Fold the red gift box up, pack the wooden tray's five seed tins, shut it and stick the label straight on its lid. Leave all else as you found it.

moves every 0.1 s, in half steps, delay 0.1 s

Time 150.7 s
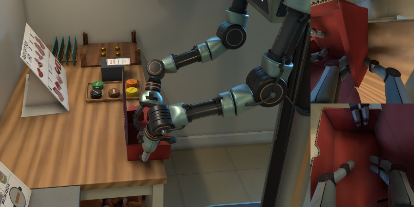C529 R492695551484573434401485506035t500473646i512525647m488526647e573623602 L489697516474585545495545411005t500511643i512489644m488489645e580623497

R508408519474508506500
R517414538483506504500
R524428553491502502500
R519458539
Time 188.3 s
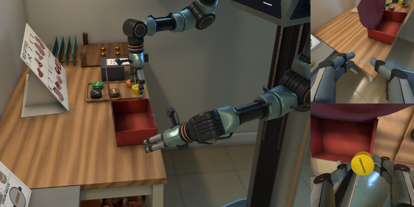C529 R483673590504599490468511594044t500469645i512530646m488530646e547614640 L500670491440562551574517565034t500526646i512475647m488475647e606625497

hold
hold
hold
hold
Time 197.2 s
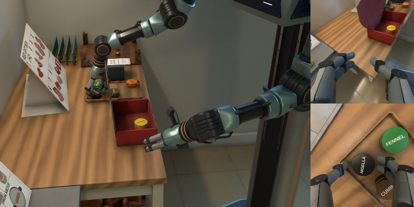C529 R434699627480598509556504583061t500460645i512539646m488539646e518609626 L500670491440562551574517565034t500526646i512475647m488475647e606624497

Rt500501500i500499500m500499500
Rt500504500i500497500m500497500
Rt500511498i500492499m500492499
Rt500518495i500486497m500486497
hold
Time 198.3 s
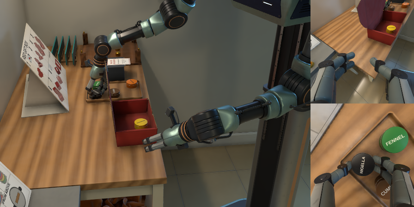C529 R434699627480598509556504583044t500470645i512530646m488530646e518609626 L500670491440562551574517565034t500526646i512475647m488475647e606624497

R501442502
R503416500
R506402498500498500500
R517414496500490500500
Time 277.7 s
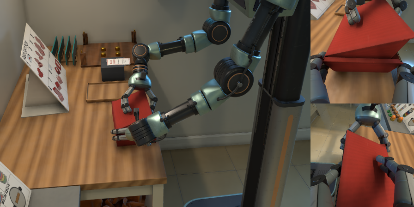C529 R485683562499566425404479483074t500453645i512539646m488550646e561624620 L483695541486557581599501516126t500581641i512417640m488421643e557620506

R525506505 Lt500477507i500518507m500519506
R532504507500500497500 Lt500476508m500520506
R535502507
R535502507500500497500 Lt500475508i500518507
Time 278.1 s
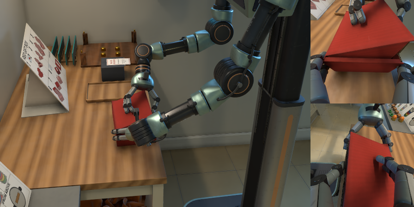C529 R488683562499566425404479483072t500457645i512539646m488555646e565625621 L483695541486557581599501516126t500581641i512419641m488422643e558620506

R535502507t500496500i500505500m500488500 Lt500477508i500516507m500518506
R532500507t500496500m500491500 Lt500479507i500514506m500517506
R534500506501500492500m500491500 Lt500481507i500513506m500515506
R534500506501500489500m500491500 Lt500484506i500511505m500514505
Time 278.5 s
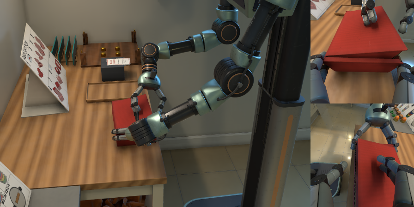C529 R495683564498566425404479484072t500456645i512542647m488548646e571625621 L483695541486557581599501516126t500581641i512418641m488422643e558620506

R534500506501500486500m500491500 Lt500485506i500510505m500513505
R531502505503500485500m500492500 Lt500487506i500509505m500512505
R527508504502498487500 Lt500488505m500511504
R524514503501498489500 Lm500510504
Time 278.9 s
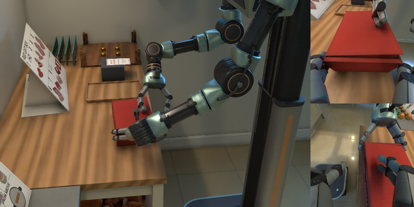C529 R500683565503567425402487484071t500455645i512544646m488544646e574624622 L483695541486557581599501516126t500581641i512417640m488421643e558620506

R517516504501500492500
R511512504502500493500 Lt500485506i500512505m500512504
Lt500482507i500514506m500514505
Rm500496501 Lt500481507i500515506m500515505
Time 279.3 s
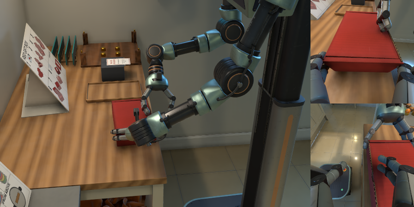C529 R504685565507567426402492483071t500455645i512544646m488542646e575624622 L483695541486557581599501516126t500582641i512417641m488421643e558620506

Rm500497501 Lt500479507i500515506m500516505
Lm500516506
Rm500498500 Lt500477508i500515506m500517506
Lt500476508i500516507m500519506
Rm500499500
Lt500479507i500514506m500517506
Rm500499500 Lt500482507i500513506m500515506
R503498500m500500501 Lt500488505i500509504m500510504
R503486500m500501500 Lt500496501i500503501m500503501
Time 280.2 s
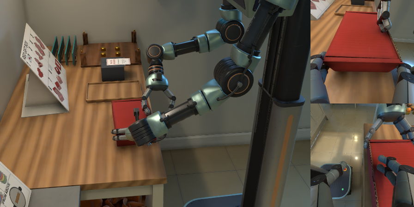C529 R504685565507567426402492483071t500455645i512544646m488542647e575624622 L483695541486557581599501516126t500581641i512418641m488421643e558620506

R503472500 Lt500500499i500499500m500500499
R500464503 Lt500502499i500498499m500498499
R495466512498500504500m500501500 L504500499t500503498i500498498m500497498
R478468542500504518500m500501500 L505500490t500504497i500497497m500495497
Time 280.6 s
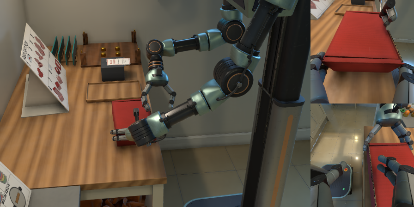C529 R503680566507567426402492483071t500455645i512544646m488543647e576624621 L483695541486557581599501516126t500584639i512414639m488419641e558620506

R466472571500506531500 L504498481t500506496i500494496m500493496
R460476589501506538500 L505494469
R462482592501506538500 L508486459500498500500i500498500m500496498
R468490595502508543500 L510466450t500502499i500501501
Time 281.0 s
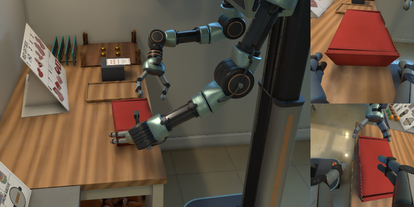C529 R495674581489567427405470487071t500455645i512544646m488543647e579624635 L483695536487557581599500516126t500589635i512409635m488412638e558620503

R473496599502510548500 L509444445497498500500t500501500m500498499
R479500599500510550500 L500426453494496500500
R480502598500508550500 L487418466494492500500
R481504595502508546500 L465424490499482498500
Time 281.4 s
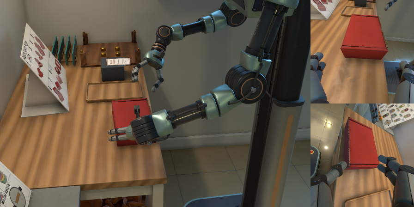C529 R489673602463559428420440492071t500455645i512544646m488543647e584617658 L484682525485560578598500519126t500591635i512410636m488411637e565621497

R481506592502510543500 L447432508500472500500
R481506586501510541500 L440438519501468502500
R483504579501508538500 L444440521501470502500
R486504577501508538500 L450448518501474502500
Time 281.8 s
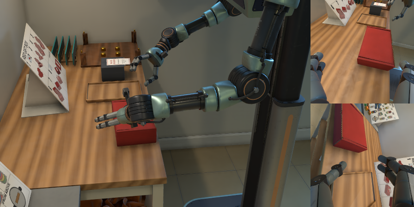C529 R483674622442545432442419495071t500455645i512544646m488543647e586610671 L472668527469561573592500539126t500591635i512410636m488410637e568622498

R484504577502508540500 L474470509500486500500
R480504582502508543500
R479502586502508546500
R478502592502510548500 L502500499
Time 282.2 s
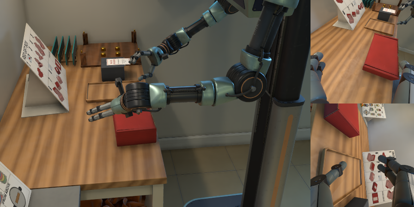C529 R479676640428526435468405497071t500455645i512544646m488543647e583608675 L467662529463561570588500547126t500591635i512410636m488410637e567622501

R485500563501508533500
R494498524
R501498502
hold
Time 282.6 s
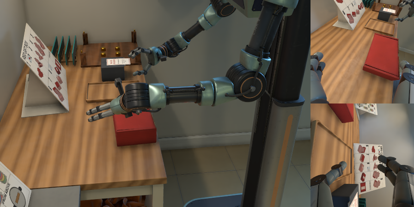C529 R476676651422513439486401497071t500455645i512544646m488543647e575611673 L466663529463560571589500547126t500591635i512410636m488410637e566622501

hold
hold
L503498497
R504496499
R504496499
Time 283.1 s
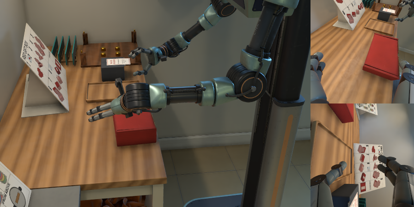C529 R476676651422513439486401497071t500455645i512544646m488543647e576611673 L467662528463560571589500546126t500591635i512410636m488410637e567622501

L504498499
hold
hold
B500498499
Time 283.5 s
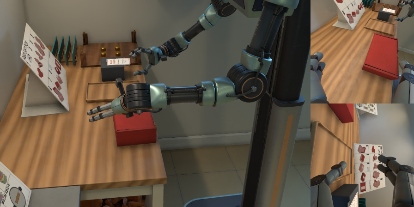C529 R476675651422513439486401497071t500455645i512544646m488543647e576611673 L467662528463560571589500546126t500591635i512410636m488410637e567622501

B500488492
B499472482
B498459475
B498453471
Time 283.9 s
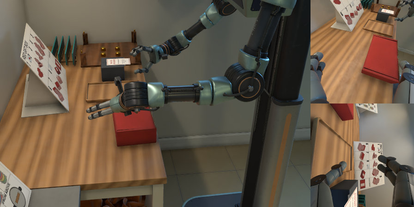C529 R478675657420513441486401496071t500455645i512544646m488543647e578611679 L465663535465560572590500544126t500591635i512410636m488410637e564622507

B498454472
B499466479
B500482488
L503500476
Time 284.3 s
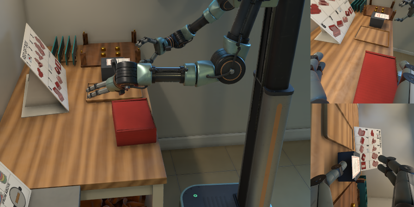C529 R482676689416512447486401499071t500455645i512544646m488543647e584611698 L461662568471561573593500537126t500591635i512410636m488410637e557622528

hold
R502494490501500502500
hold
hold
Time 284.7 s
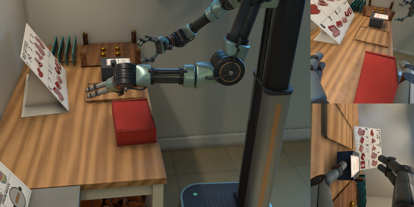C529 R483675686416513448486401498071t500455645i512544646m488543647e585611699 L461663565471560575593500536126t500591635i512410636m488410637e557622529

R501502510
hold
hold
hold
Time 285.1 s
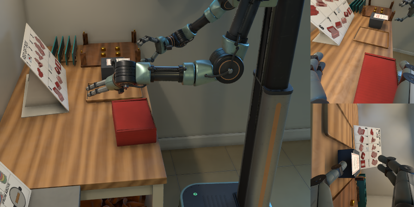C529 R483676689416512448486401499071t500455645i512544646m488543647e585611699 L460662568471561574593500536126t500591635i512410636m488410637e557622530

hold
L501498502
hold
hold
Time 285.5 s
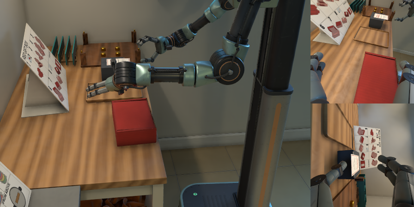C529 R483675687416512448486401498071t500455645i512544646m488543647e585611699 L460662567471560574593500536126t500591635i512410636m488410637e557622529

hold
R499500498t500501500i500499500m500499500 Lm500502501
R487518500t500509500i500491500m500491500 Lt500491506i500509506m500510507
R474538501t500512500i500488500m500488500 Lt500489508i500511508m500513508
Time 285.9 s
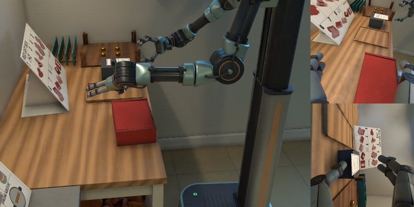C529 R483676688416512448486401499071t500455645i512544646m488543647e584611699 L460662567471560574593500536126t500591635i512410636m488411637e557622530

R466546500500498500500t500512500i500488500m500488500 Lt500489508i500511508m500512508
R465542498t500512500i500488500m500488500 Lt500489506i500511506m500512505
R468526496i500492500m500492500 Lt500488503i500513503m500512502
R472512495t500508498i500493499m500493498 Lt500490501i500513502m500511501
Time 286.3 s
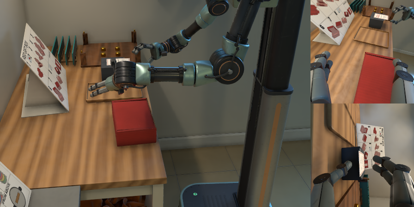C529 R476685688416512447487401499044t500469645i512530647m488530647e569616693 L460662567471560574593500536126t500578644i512422645m488425646e557622530

R473504496t500503500i500497500m500497500 Lt500495500i500511500m500512500
R473500496t500506499i500495499m500495499 Li500512500m500512500
R485500497t500516495i500487497m500487497 Lt500495500i500512500m500511500
Rt500503500i500498500m500498500 Lt500491500i500512500m500512500
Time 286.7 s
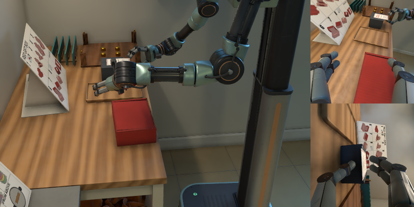C529 R470686687416512447487401498030t500476645i512524646m488523646e559617690 L460662567471560574593500536111t500569646i512439647m488441647e557622530

R500498500t500495502i500502501m500502501 Lt500490500i500512500m500512500
Ri500505502 Lt500490500i500512500m500512500
Rm500503501 Lt500491500i500512500m500512500
Lt500491500i500512500m500512500
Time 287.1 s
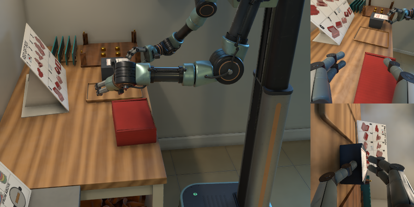C529 R469687687416512447486401498026t500478645i512521646m488521646e558617690 L460662567471560574593500536086t500557646i512454647m488455647e557622529

Lt500490500i500512500m500512500
R503498500 Lt500490500i500512500m500512500
Lt500490500i500510500m500505500
Lt500490500i500505500m500505500
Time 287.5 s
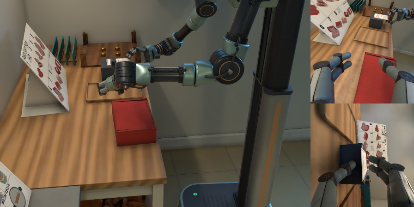C529 R469687687416512447486401498028t500477645i512522647m488522647e558617690 L460662567471560574593500536060t500546646i512468647m488469647e557622529

Lt500488500i500504500
Lt500488500i500502500m500503500
Lt500496499i500504499m500504499
Rt500501500i500499500m500499500 Lt500490497i500509498m500510498
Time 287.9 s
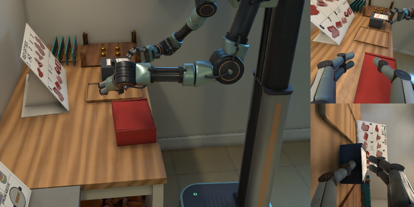C529 R469687688416512447486401498028t500477645i512522647m488522647e558617690 L460662567471560574593500536040t500532646i512475647m488474647e557622529

Rt500505500i500495500m500495500 Lt500496499i500502500m500502500
Lt500489498i500505499m500505499
Rt500505500i500495500m500495500 Lt500501501i500495501m500495501
Rt500505500i500495500m500495500
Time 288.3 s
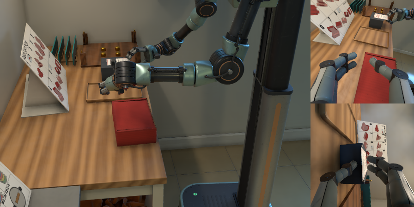C529 R469687688416512447486401498021t500480645i512518647m488518647e558617690 L460662567471560574593500536027t500524644i512480646m488479646e557622529

Rt500505500i500495500m500495500
Rt500505500i500495500m500495500
Rt500505500i500495500m500495500
Rt500505500i500495500m500495500
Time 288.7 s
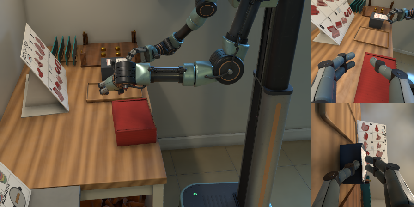C529 R469687688416512447486401498009t500486645i512513647m488513647e558617690 L460662567471560574593500536033t500526645i512475646m488475647e557622529

Rt500505500i500495500m500495500
Rt500505500i500494500m500495500
Rt500502499i500498499m500498499
Rt500509495i500493496m500492496
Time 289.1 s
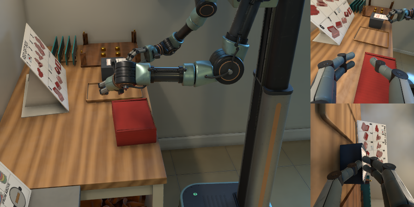C529 R469687688416512447486401498000t500492646i512507647m488508647e558617690 L460662567471560574593500536034t500526645i512475646m488475647e557622529

Rt500517490i500487493m500486493
Rt500520488i500485492m500484492
Rt500519490
hold
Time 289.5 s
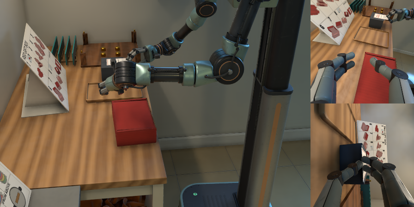C529 R469687687416512447487401498000t500493644i512506646m488507646e558617690 L460662567471560574593500536034t500526645i512475646m488475647e557622529

R508490501i500486493
R514478501
R521466503
R521458503
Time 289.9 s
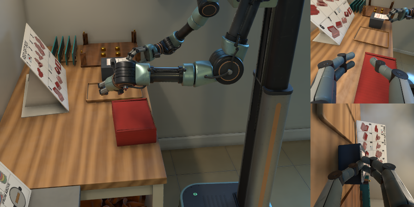C529 R470685687416513447486401498000t500494644i512506646m488507646e563617691 L460663567471560574593500536034t500526645i512475646m488475647e557622529

R520448502
R520436502
R519436492500500500500
R514442480500498500500
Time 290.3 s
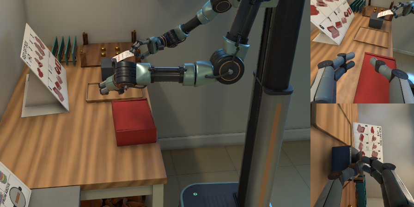C529 R474674688416513447486401498000t500494644i512506646m488506646e578612699 L461662567471560574593500536034t500526645i512475646m488475647e557622529

R507456452500496497500
R495476420500494494500
R489488400502492493500
R485492392502490493500
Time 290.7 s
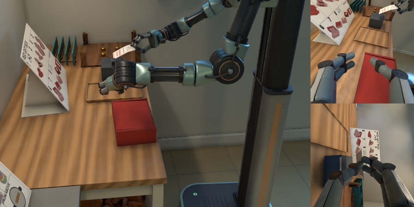C529 R475666679418516445483401497000t500494644i512506646m488506646e586609701 L460662568471560574593500536034t500526645i512475646m488475647e557622529

R485494392504490492500
R486496394502490490500
R486494394502490490500
R486496394502488490500
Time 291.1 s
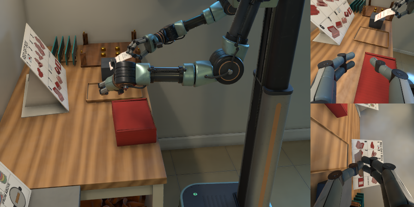C529 R471665655423521440477403494000t500494644i512506646m488506646e587615690 L460662567471560574593500536034t500526645i512475646m488475647e557622530

R485496392504488492500
R485496392504490492500
R485496395502490490500
R486496394502490490500
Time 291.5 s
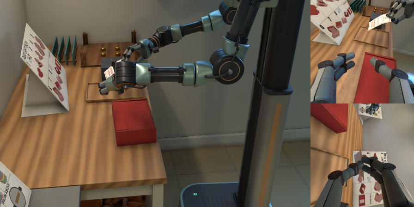C529 R468664632429527435472404491000t500494644i512506646m488506646e585622673 L460662567471560574593500536034t500526645i512475646m488475647e557622530

R485496392504490492500
R486496394504490492500
R491496421502492493500
R496498464
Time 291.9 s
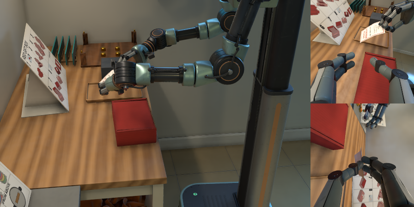C529 R465664608435533431467407487000t500494644i512506646m488506646e579624653 L460662567471560574593500536034t500526645i512475646m488475647e557622530

hold
R504498505500498500500
hold
hold
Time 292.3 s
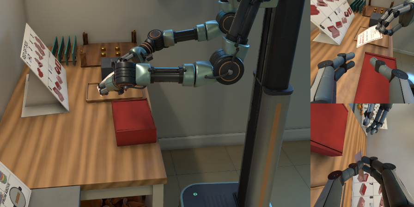C529 R464664604437534430465407486000t500494644i512506646m488506646e578624649 L460662567471560574593500536034t500526645i512475646m488475647e557622529

B498503498
B494511494
B488523488
B482535482
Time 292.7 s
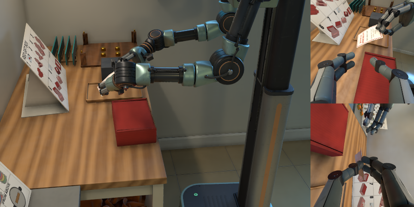C529 R465664604437534430465407486000t500494644i512506646m488506646e579624648 L461663567472561574593500536034t500526645i512475646m488475647e557622528

B477544477
B473551473
B471555471
B471557470
